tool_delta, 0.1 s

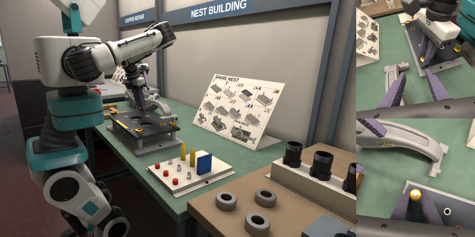R -194 304 1170, 19 97 18, 69 0 -72, 29. L -203 220 1282, 28 71 -65, -92 0 -40, 52. Base. Camera 384, 0 30 95, 100 0 0

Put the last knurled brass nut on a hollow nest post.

R499500500500500500523 L500500500 B500500500
